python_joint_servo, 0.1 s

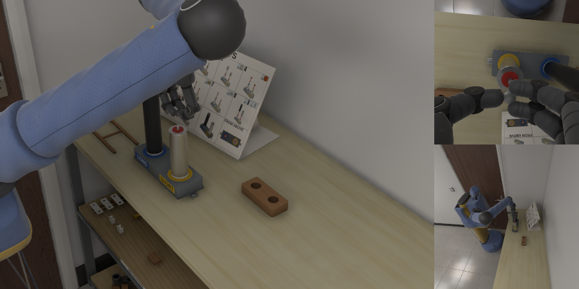R joints 134 37 -117 124 -73 29 84, 616 -166 243, 0 0 -100, 3 100 0, 5, tips 0 -15 158, 15 12 159, -15 13 159. Torso joints 551. Base. Camera -178 -1323 1114, 51 64 -57, 78 -62 0
arm.servo_j([2.330, 0.646, -2.036, 2.156, -1.267, 0.499, 1.473])
arm.gripper.move(0.005)
arm.move_thumb(0.000, -0.015, 0.158)
arm.move_index(0.015, 0.012, 0.159)
arm.move_middle(-0.015, 0.013, 0.159)
torso.move(0.551)
base.move(0.000, 0.000, 0.000)

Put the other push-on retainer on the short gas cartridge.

arm.servo_j([2.322, 0.643, -2.029, 2.156, -1.263, 0.505, 1.495])
arm.gripper.move(0.000)
arm.move_thumb(0.000, -0.013, 0.156)
arm.move_index(0.015, 0.010, 0.159)
arm.move_middle(-0.015, 0.009, 0.158)
